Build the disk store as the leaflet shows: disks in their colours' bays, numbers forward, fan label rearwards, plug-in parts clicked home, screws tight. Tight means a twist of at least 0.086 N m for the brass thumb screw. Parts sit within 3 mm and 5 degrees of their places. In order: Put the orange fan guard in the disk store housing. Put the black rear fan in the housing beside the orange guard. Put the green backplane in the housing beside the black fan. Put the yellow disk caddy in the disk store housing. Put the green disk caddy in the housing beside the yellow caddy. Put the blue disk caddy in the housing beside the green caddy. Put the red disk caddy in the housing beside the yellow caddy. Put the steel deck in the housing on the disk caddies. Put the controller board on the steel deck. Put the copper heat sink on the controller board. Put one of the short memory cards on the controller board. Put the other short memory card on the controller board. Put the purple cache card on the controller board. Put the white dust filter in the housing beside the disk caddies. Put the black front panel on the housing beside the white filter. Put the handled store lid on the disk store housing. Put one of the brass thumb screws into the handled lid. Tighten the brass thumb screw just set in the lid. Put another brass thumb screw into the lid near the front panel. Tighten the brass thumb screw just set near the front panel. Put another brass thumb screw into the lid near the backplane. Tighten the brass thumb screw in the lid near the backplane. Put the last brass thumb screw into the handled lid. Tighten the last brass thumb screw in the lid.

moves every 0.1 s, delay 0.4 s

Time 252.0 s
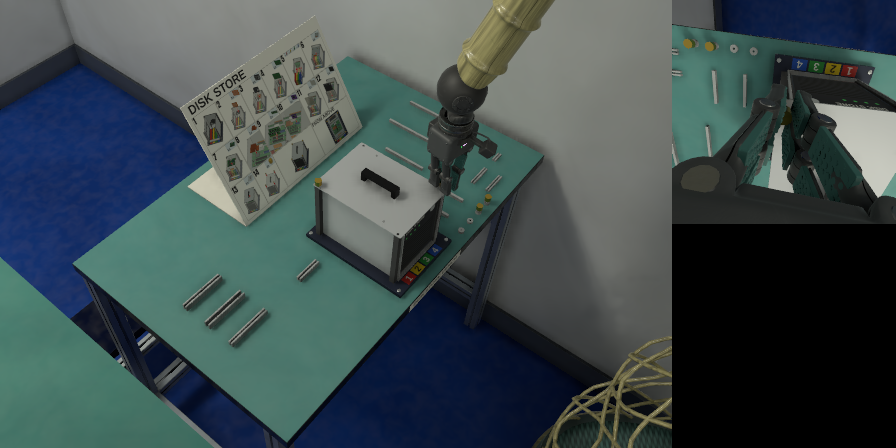C551 R553750482500600501425500434009e605583475

R500504500
R500503499
R500503500
R499502500
R500502501
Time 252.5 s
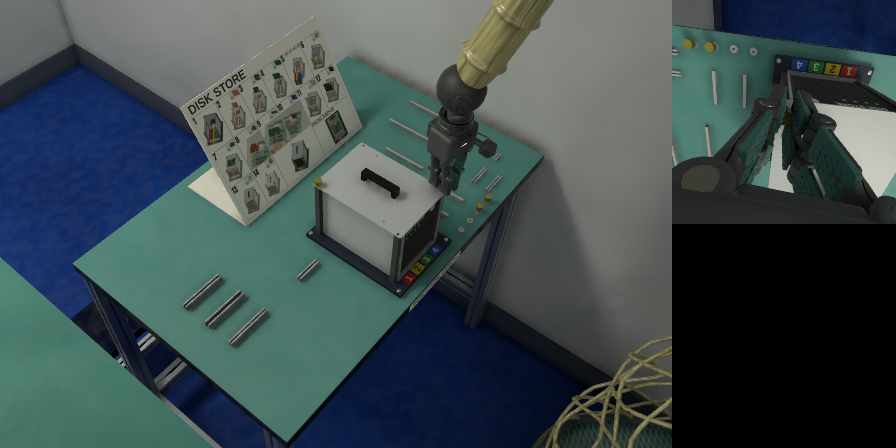C551 R553750482500600501425501434009e605583476

R501502501
R501501499
R500500498
R500501498
R500502499500500501500
hold
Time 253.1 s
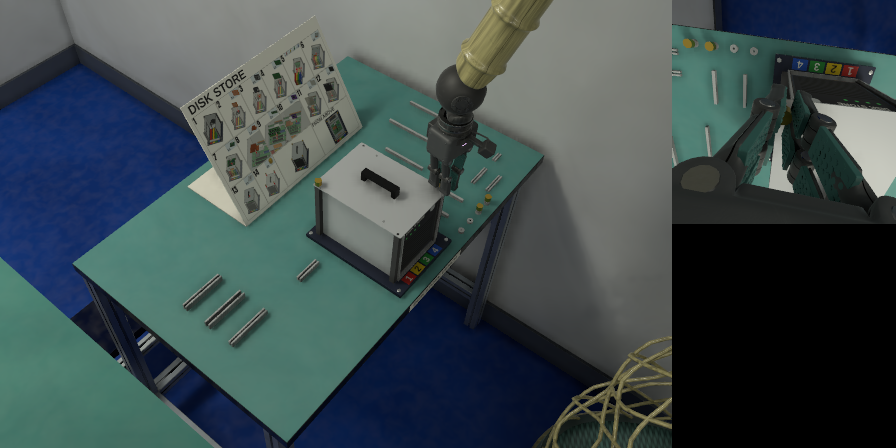C551 R553750483500600501425500434009e605584476

R500502500
hold
R499502499
R500502499501500501500
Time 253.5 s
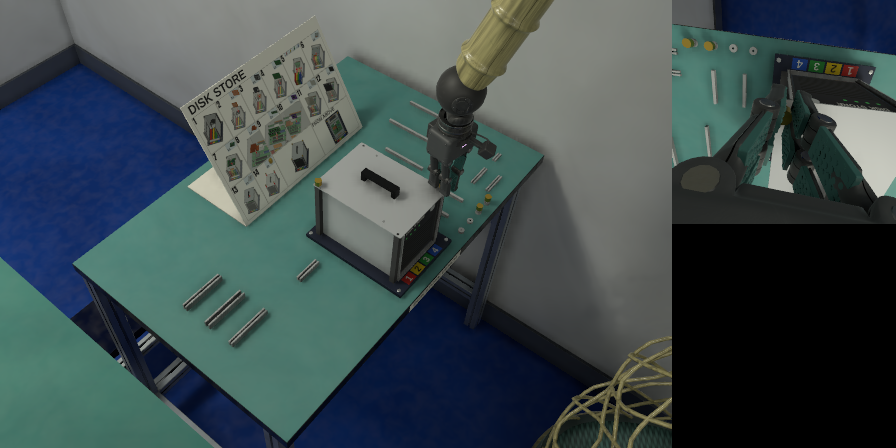C551 R553751482499600501425500434009e604584475

hold
R500503500
hold
hold
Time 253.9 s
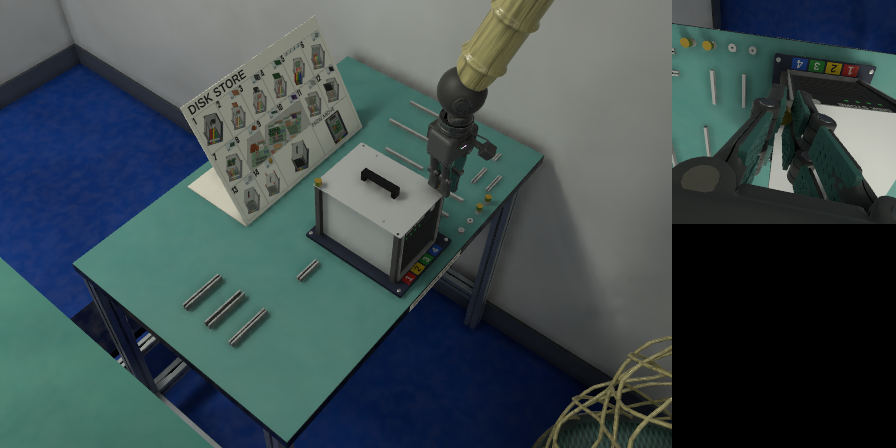C551 R553751482499600501425500434009e604584476

R500502500
R500502500499500500500
R500500500500500500500
hold
hold
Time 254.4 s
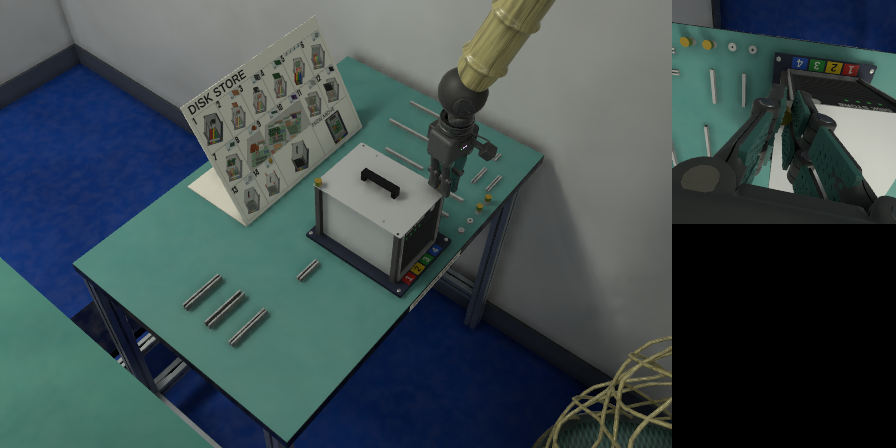C551 R553751482498600501425500434009e604584475

hold
hold
R500500500500507499508
R500500500499517499500
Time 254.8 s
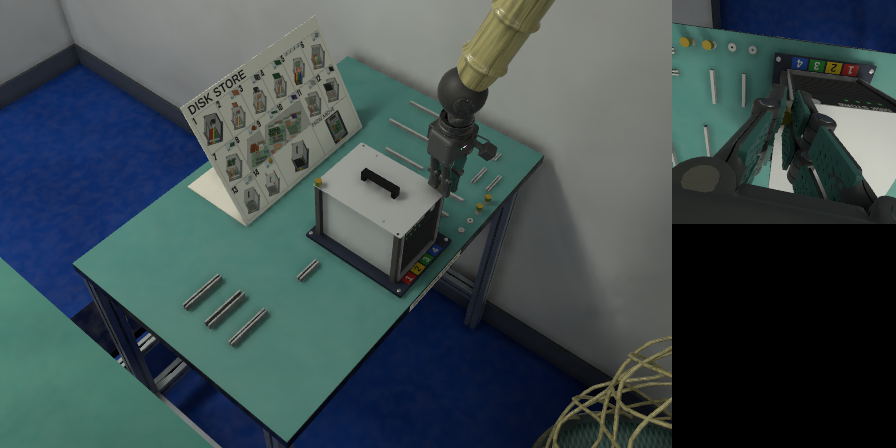C551 R553751482499600501425500434009e604584476

R500500500499533499500
R500500500499547500500
R500500499500553500500e489500466
R500500499500554500500
R500500499500554500500
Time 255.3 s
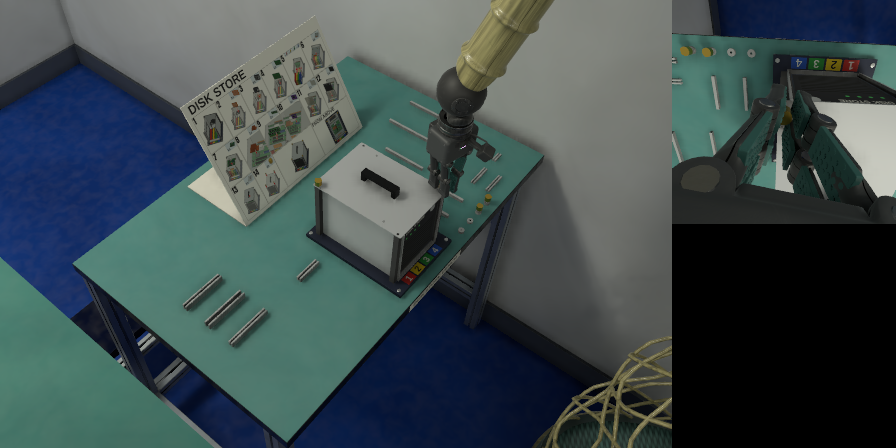C551 R553751483500600500417500444009e603584475

R500500500500553500500e489504463
R500500500500553500500
R500500500500554499500
R500500500500553500500
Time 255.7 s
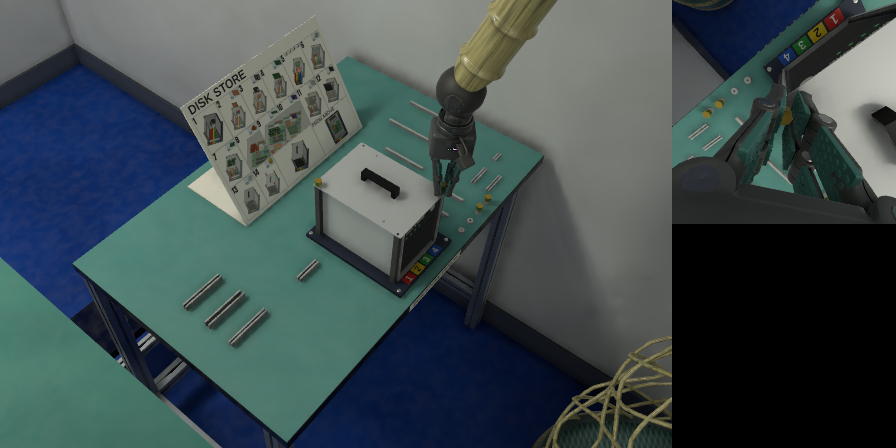C551 R553751483500600500400500505009e600584463

R500499500500553500500e488510459
R501499500500553500500
R500499499500553500500e487516455
R500499499500550500500
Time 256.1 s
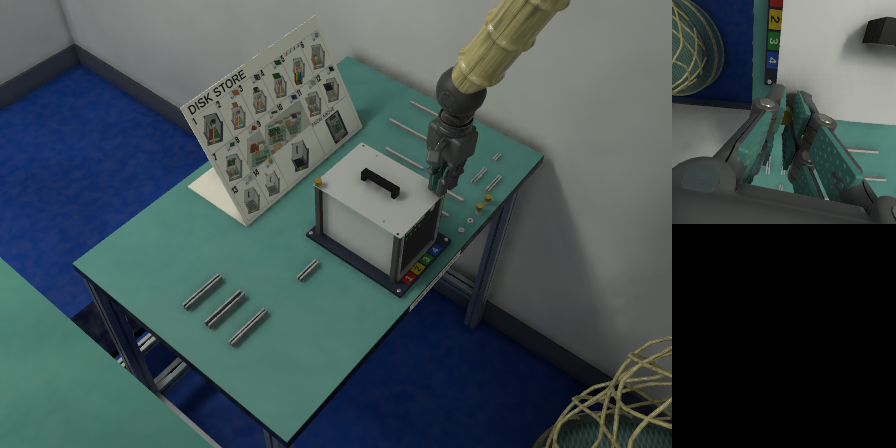C551 R553751483500600500444500583010e595586448

R500499499500546500500e492513470
R500499500500544500500e496507485
R501499500500544500500e500500500
R501499500500545500500e502497505
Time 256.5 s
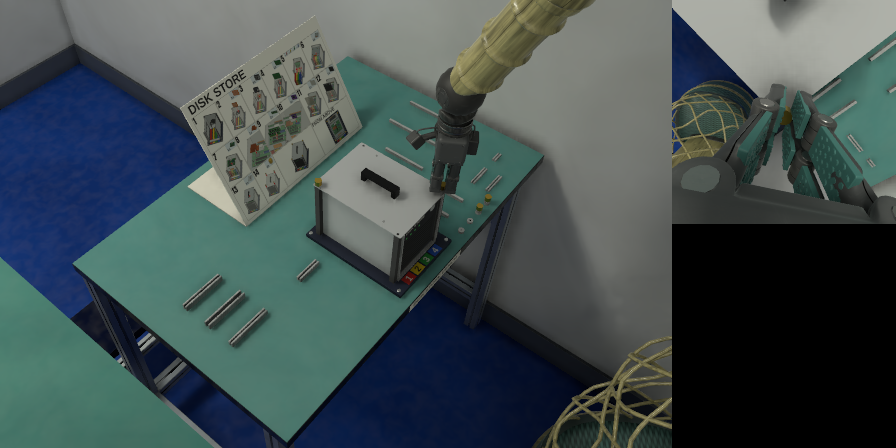C551 R553751483500600500521500598010e590591431

R500499500499545500500e501499502
R500499499500544500500e500501499
R500499499500534500500e500500501
R500499499500522500500e501498505
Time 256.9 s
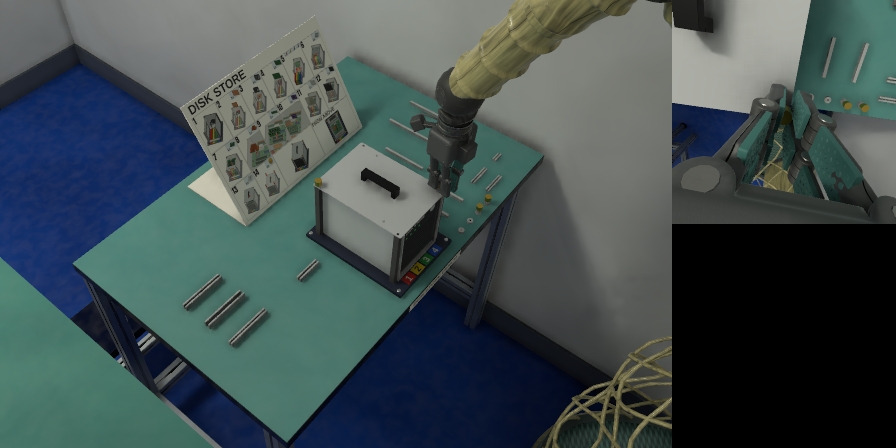C551 R553751483500600501579500562010e588594423

R500499499500511500500
hold
hold
R501499500500493500510e505493517
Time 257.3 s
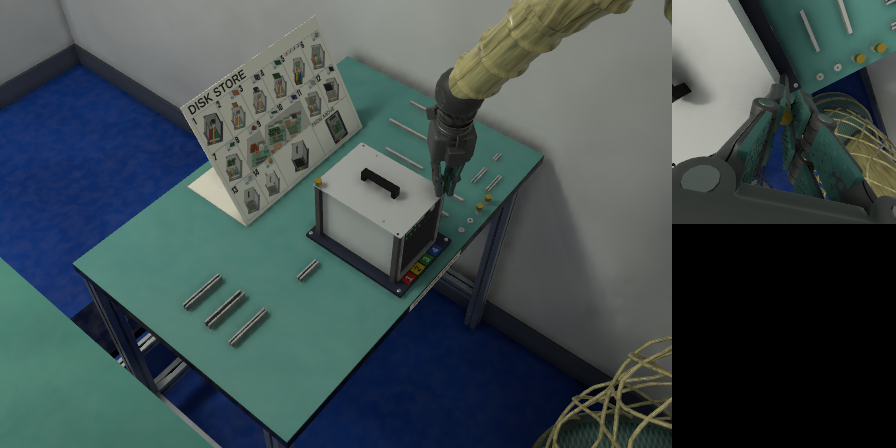C551 R553751483500600501600500505010e588594424

R501499500499483500509e509487532
R501499500499467500500
R500500500500453500500
R499500499500447500500
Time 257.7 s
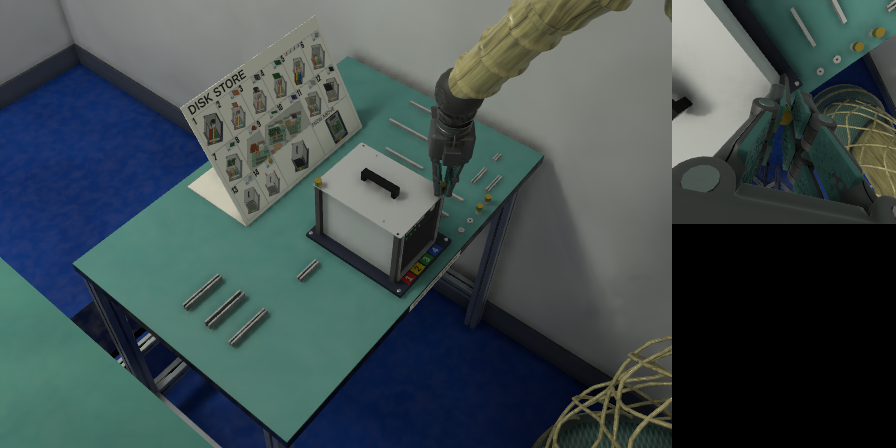C551 R553751483500600501600500495010e588594424

R500500499500446500500
R501500500500447500500
R500499500500447500500
R500499500501447500500
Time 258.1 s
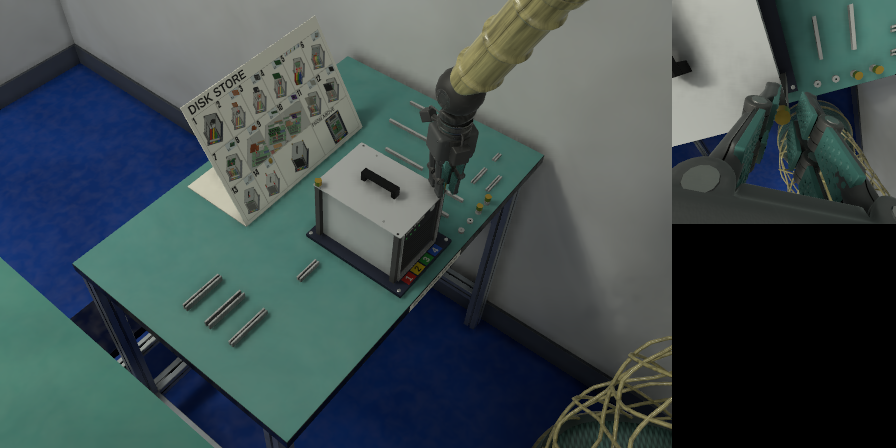C551 R553751483500600500592500540019e592588439

R500500499501447500500
R500500499500447500500
R500500500500446500500
R500500501500446500500
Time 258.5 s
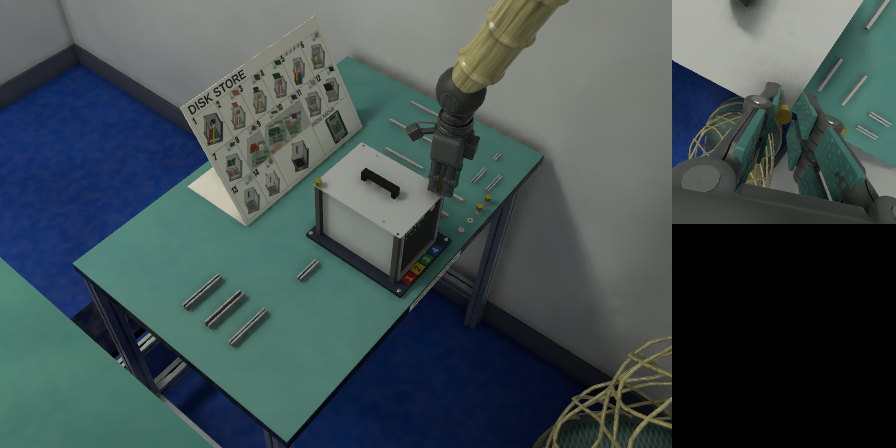C551 R553751483500600500533500594019e597585456

R500500500501447500500
R500499499501447500500e509503527
R501500499501447500500
R501500500500447500500
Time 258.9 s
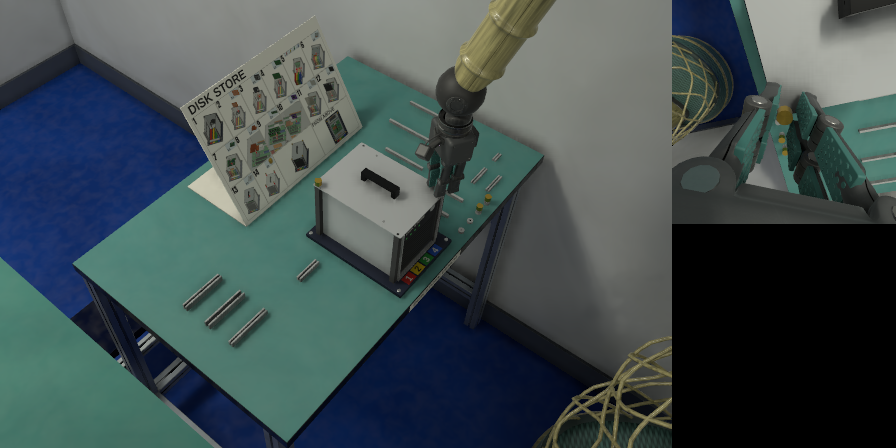C551 R553751482500600500454500589019e602584470

R500500501500447499500
R500500500500447500500
R500500499500449500500e511510534
R500499499501463500500
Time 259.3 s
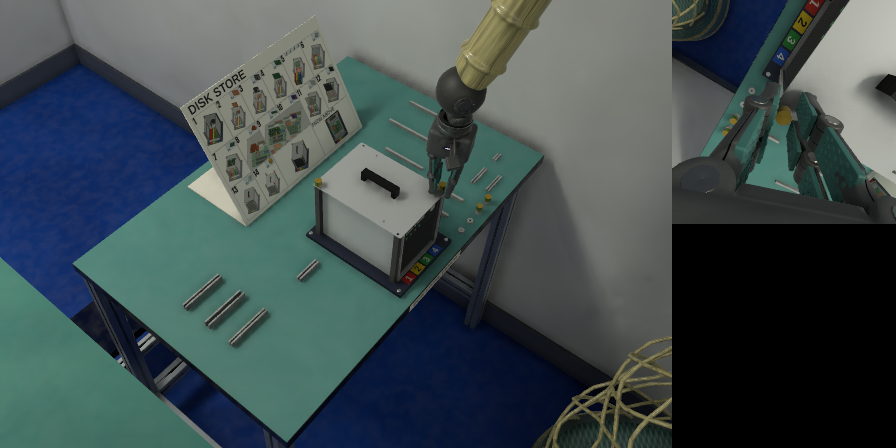C551 R553751482500600501404500527019e606585483

R500499499501480500490
R500500499500499500500
R500500500500515500500
R500500500500532500500
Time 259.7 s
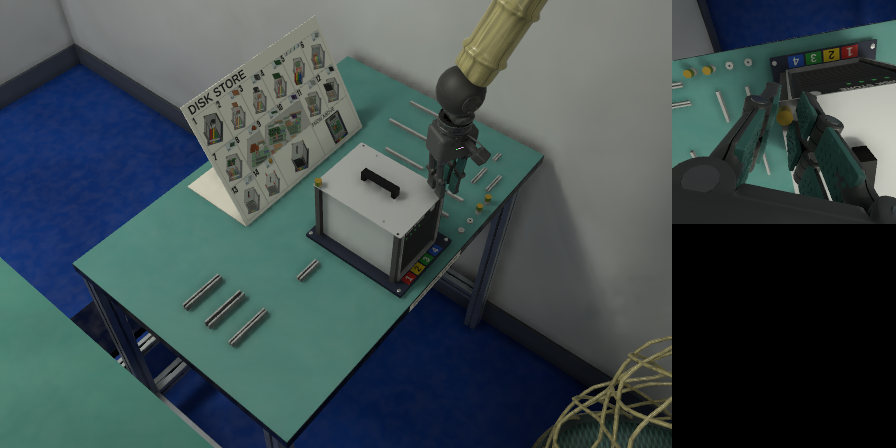C551 R553751483500600500413500450019e611589500

R500500499500547500500
R500500499500553500500
R500500500500554500500
R500500500500554500500
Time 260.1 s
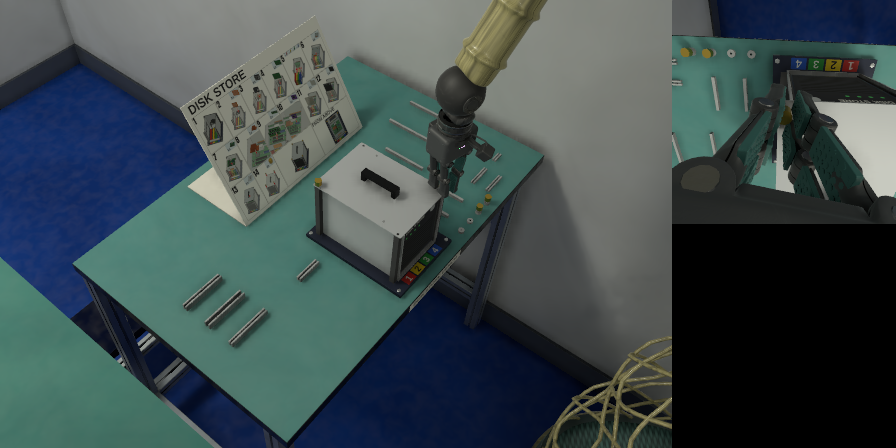C551 R553751483500600500417500444010e611590500

R500500500500554500500
R500499500500554500500
R500499500500554500500
R500499500500553500500
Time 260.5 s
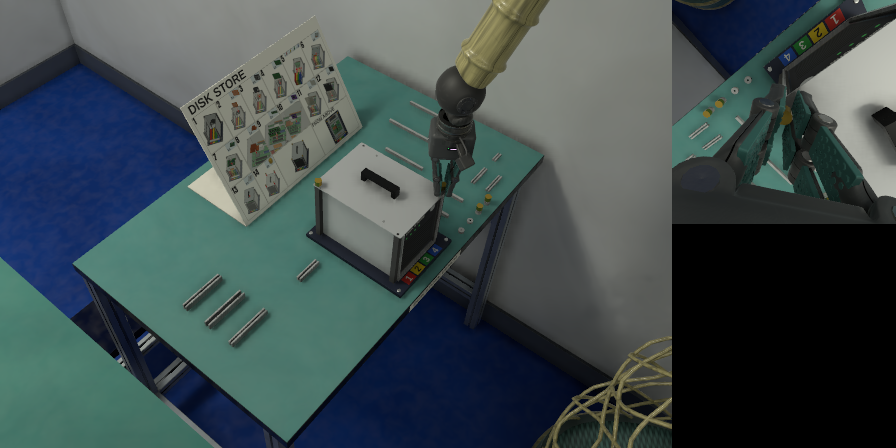C551 R553751483500600500401500515010e607586486

R500499499500553500500
R500499499500553500500
R500499499500553500500
R500499500500554500500
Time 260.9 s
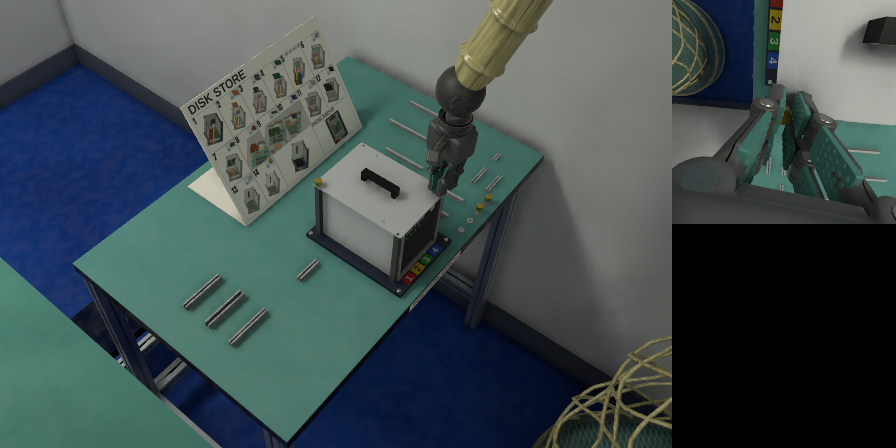C551 R553751483500600500436500577010e602584472

R500499500500554499500
R500499500500553499500e487507457
R500499499500553500500
R500499499501553500500
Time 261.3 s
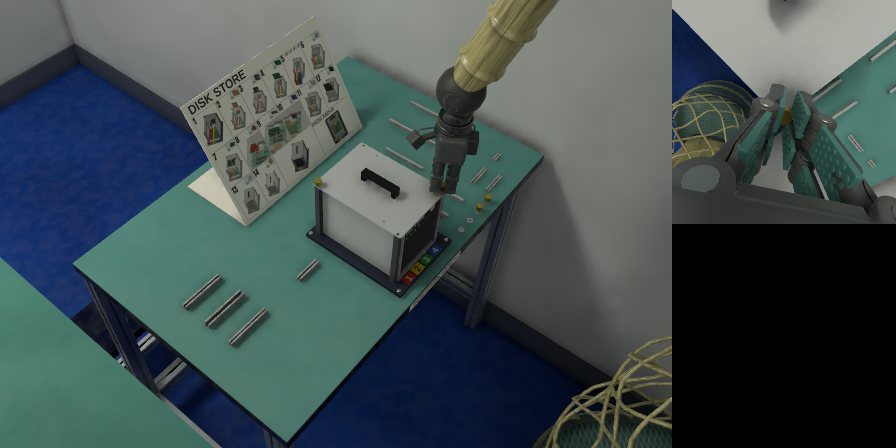C551 R553751483499600500522500598010e598584459

R501499499500550500500
R500499499500537500500
R500499500500521500500
R500499500500509500500
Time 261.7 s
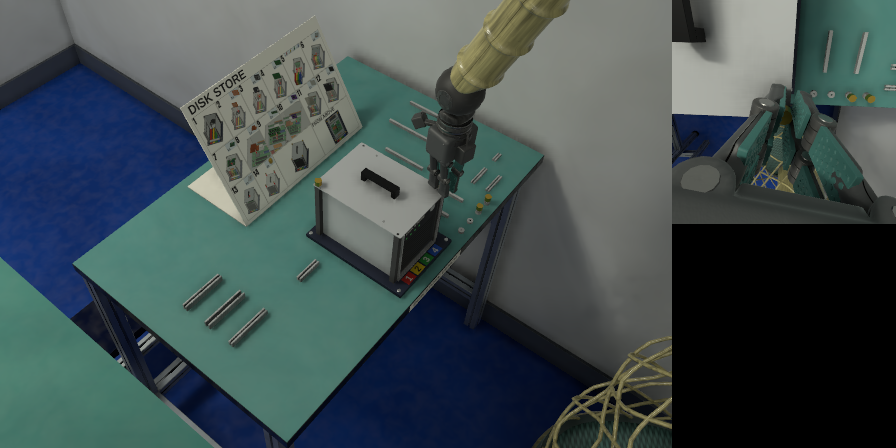C551 R553751483500600500580500560010e593587443

hold
hold
R500499499501492500509
R500499499501483500500
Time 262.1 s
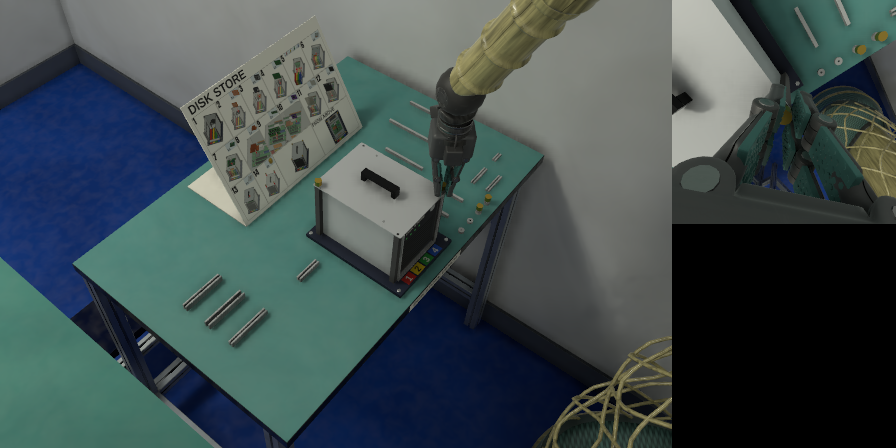C551 R553751483499600500600501497010e590591431

R501499500500467499500
R501500501500453499500e509490533
R500500500500447500500
R500500500500447500500
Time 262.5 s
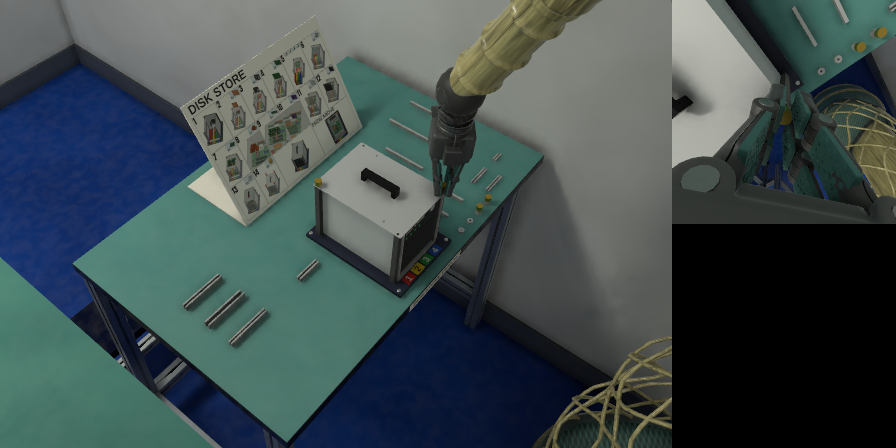C551 R553751483500600500600500496010e590591431

R500500499500447500500
R500499499501446500500
R500499500501446500500
R500500500500447500500
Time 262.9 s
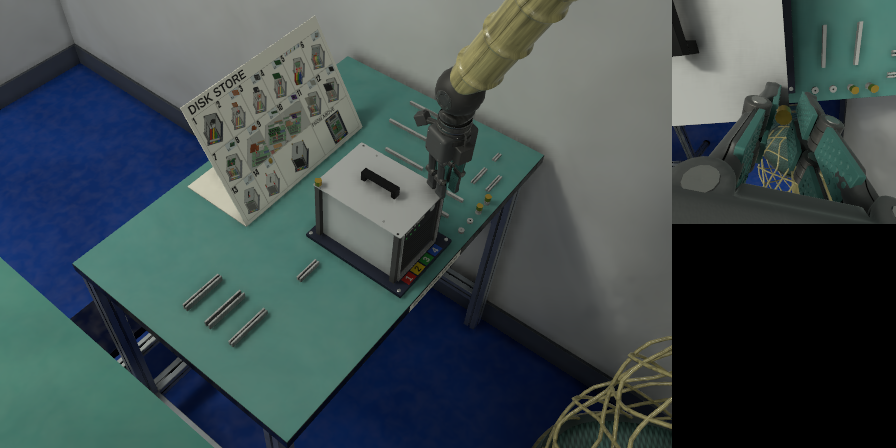C551 R553751483500600500582500558019e594587444

R500500500500447500500
R500500500500447500500e509500528
R500500499501447500500
R500499499501446500500
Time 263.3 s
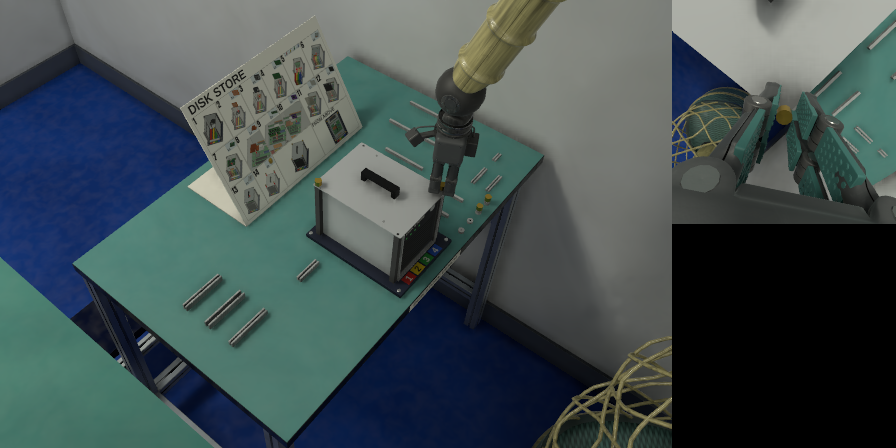C551 R553751482500600501523499597019e598584459

R501499499500446500500
R501500501500447500500
R500501501501447500500
R500500500501447500500
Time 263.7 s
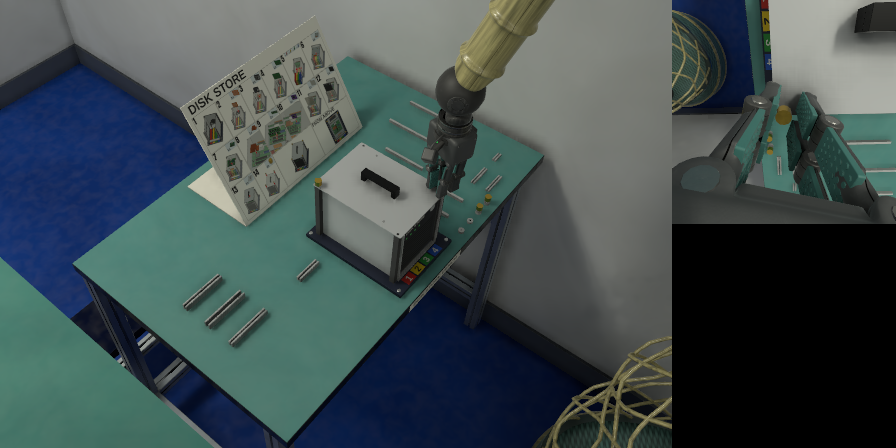C551 R553751483500600500437500578019e602584472

R500499498500447499500
R500499500500449500500
R500500501500463500500
R500500500500480500490
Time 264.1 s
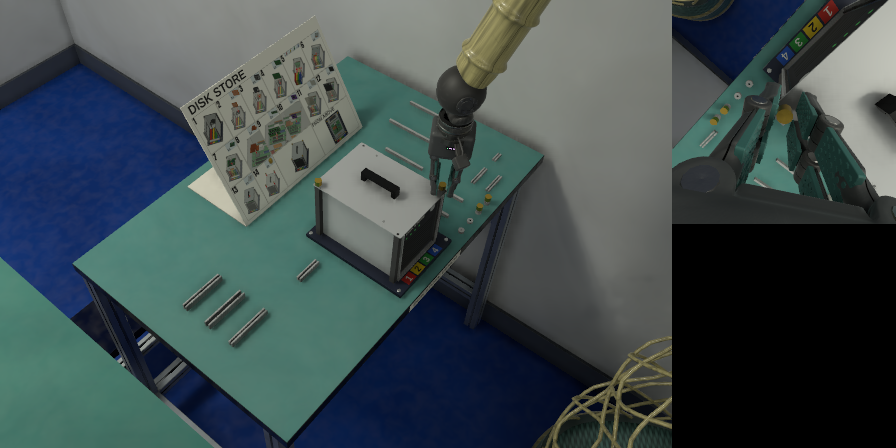C551 R553751483500600500400500507019e607586487

R500500498500499500500
R500499498500515500500
R500499499500533500500
R500499499500547500500e487487460
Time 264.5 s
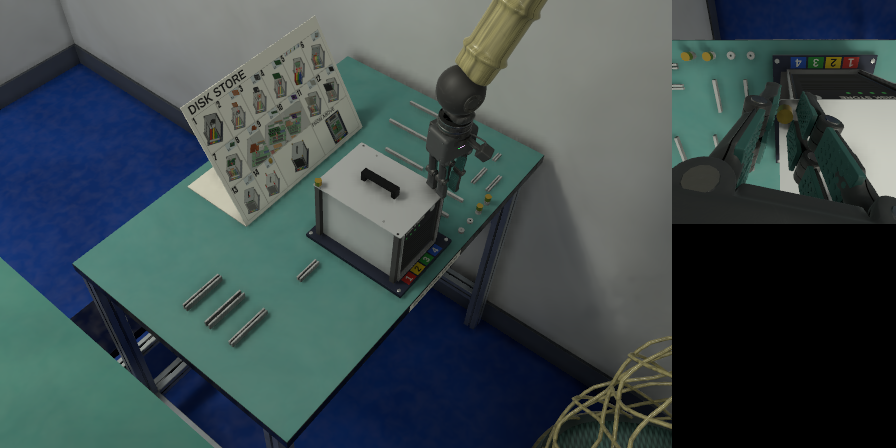C551 R553751483500600500420500440019e612591503

R500499499500553500500
R500499499500554500500
R500499500500554500500
R500499500500554500500
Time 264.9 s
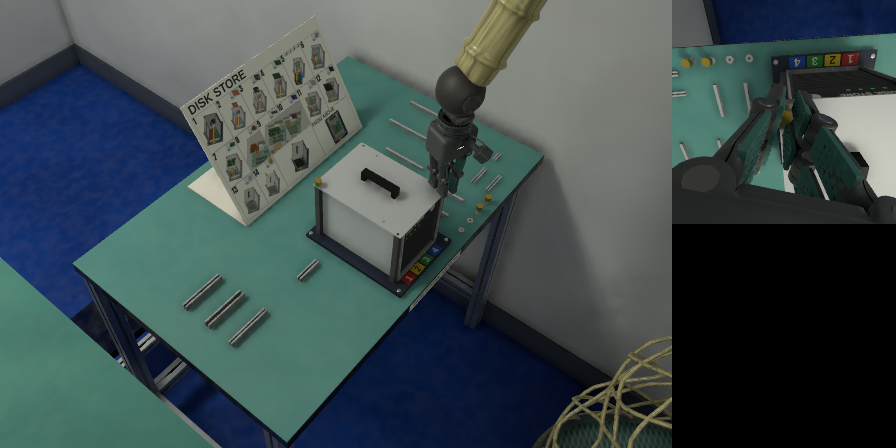C551 R553751483500600500414500449010e611589499

R500499500500554500500
R500499499500553500500
R500499499500553499500
R500499499500553499500
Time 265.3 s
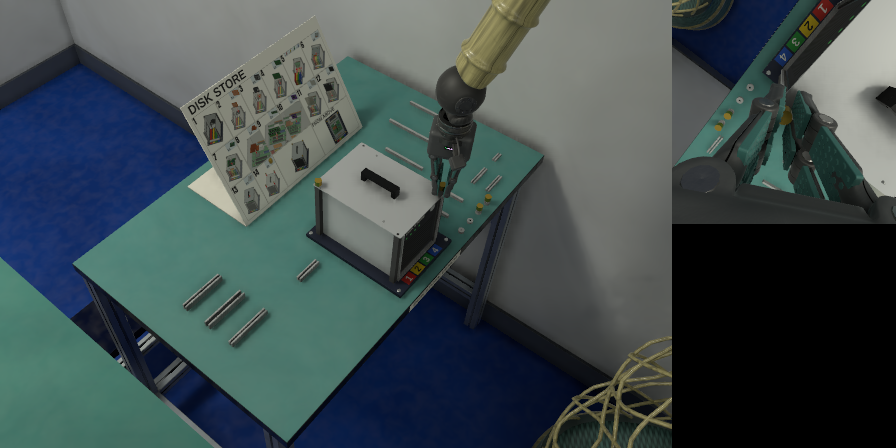C551 R553751483500600499406500535010e606585483

R500499499501554500500
R500499499501554500500e489502462
R500499500500553500500
R500499500500553500500e489505463
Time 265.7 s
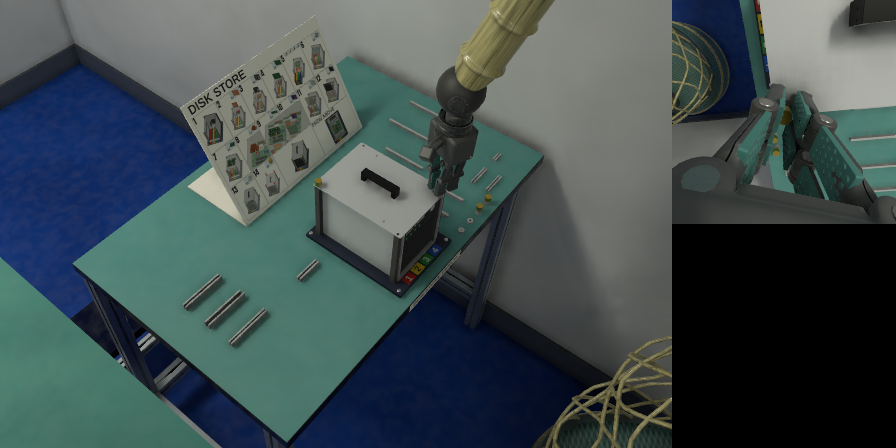C551 R553752483500600499462500592010e601584470

R500499500500553500500
R500499499500553500500
R500499499500553500500
R500499500500551500500e488513456
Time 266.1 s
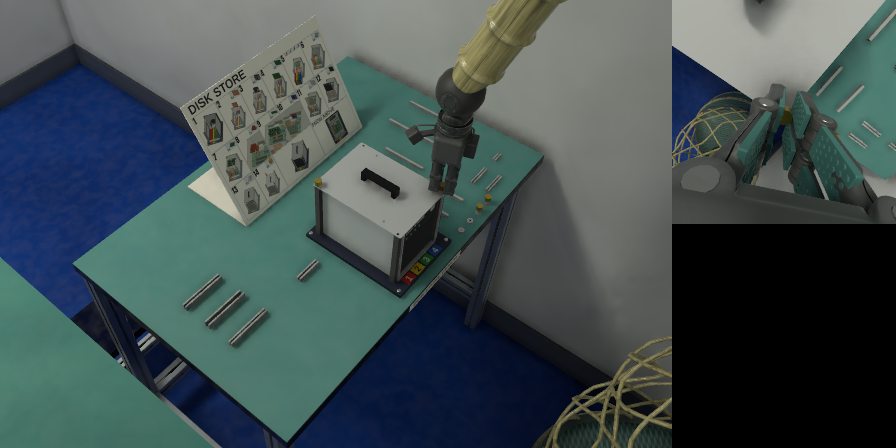C551 R553752483500600500541500591010e597585455

R500499499500537500500
R500499499501521500500
R500499500500509500500
hold
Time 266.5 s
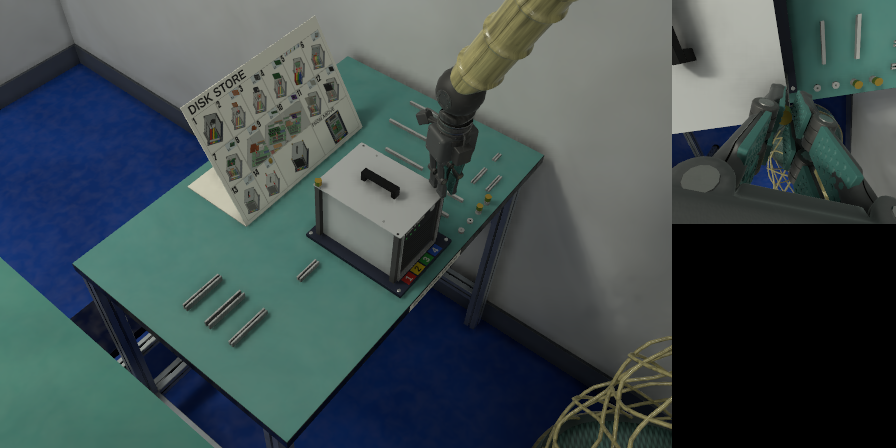C551 R553752483500600500594500533010e592588439

hold
R500499499501492500509
R500499499501483500500
R501499500500467499500
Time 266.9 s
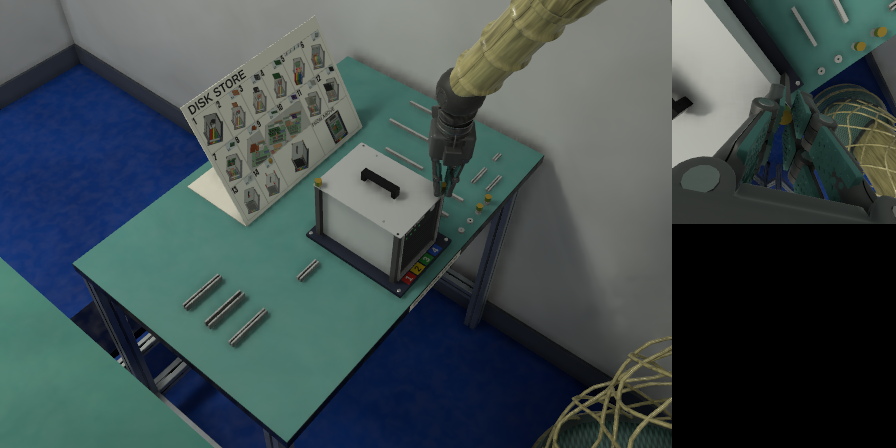C551 R553752483499600500600501494010e590592430

R501500501500453499500
R500500501500447500500
R500499500500446500500
R500499499501446500500
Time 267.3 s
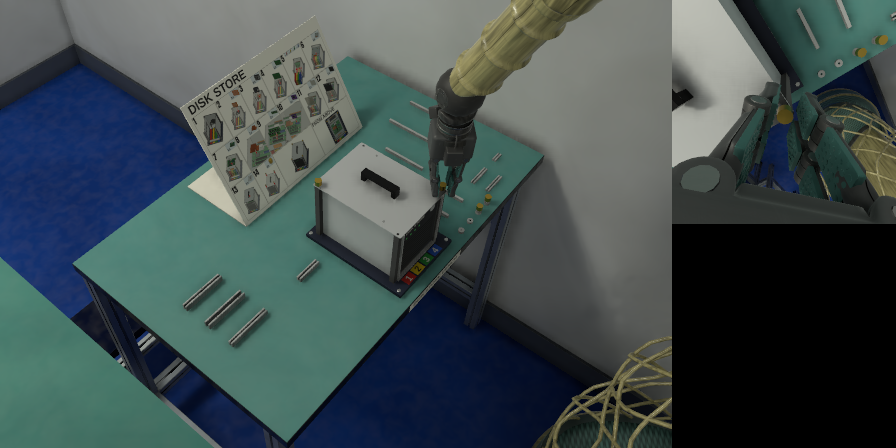C551 R552751482499600501600500506019e590590432

R500500499501447500500
R500500499500447500500
R501500500500447500500e509497530
R500500500500446500500
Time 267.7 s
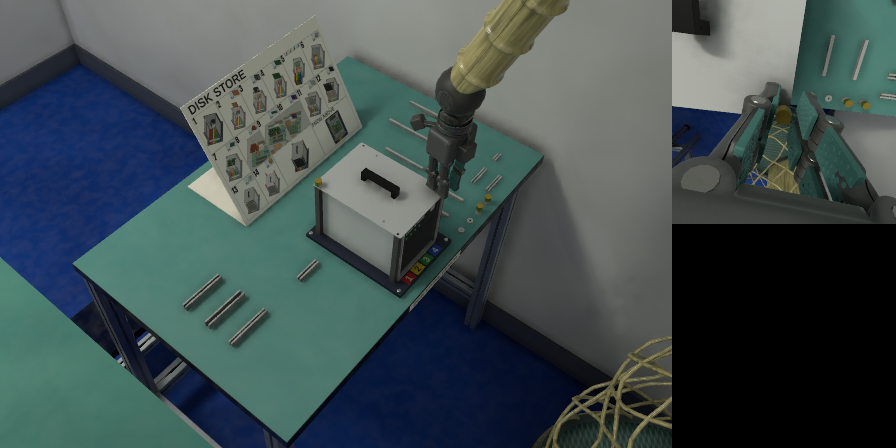C551 R553751483500600500568500573019e595586448

R500499499501446500500
R500499499501447500500
R500500500500447500500
R500500500500447499500
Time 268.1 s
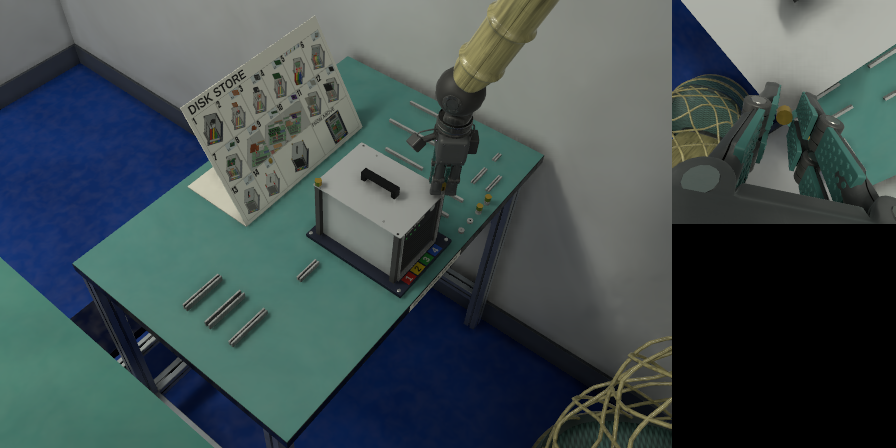C551 R553751483500600500493500600019e599584463

R500500501501447500500
R500500500501447500500
R501500499500447500500
R501500499500446500500
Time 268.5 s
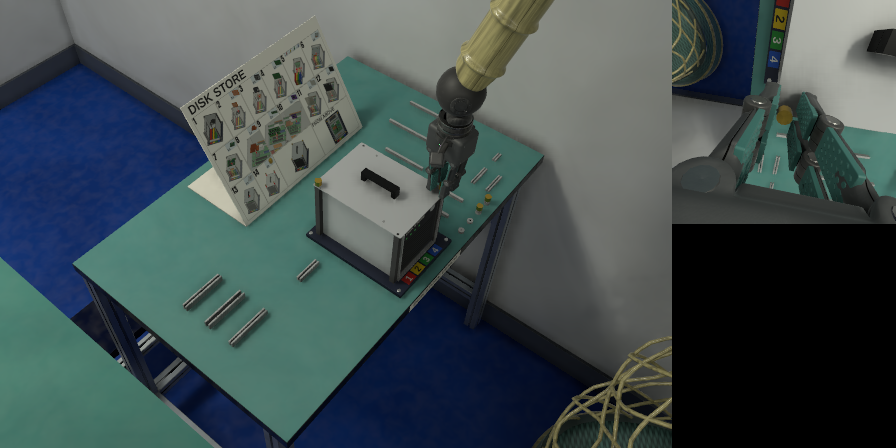C551 R553751482500600500422500563019e604584476

R500500500500449500500
R500499500501463500500
R500499500501481500490
R500499499500499500500
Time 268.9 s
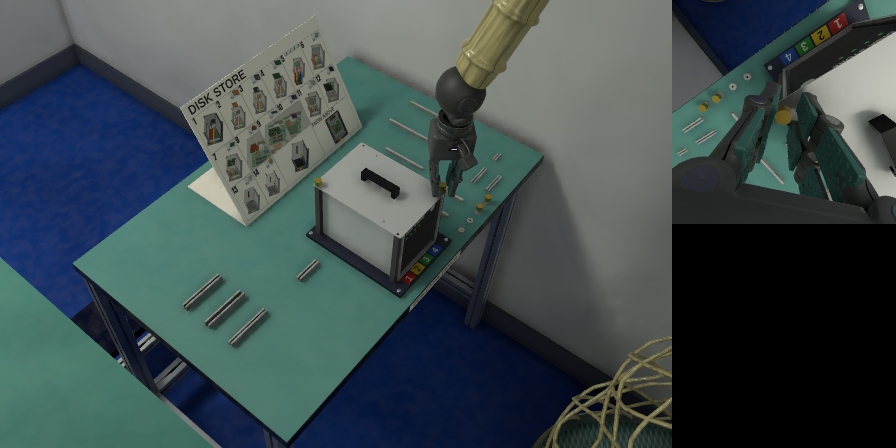C551 R553751482500600500401500487019e608587492

R500500499499514500500
R500500500500532500497e491491473
R500500499500547500500
R500500499500553500500
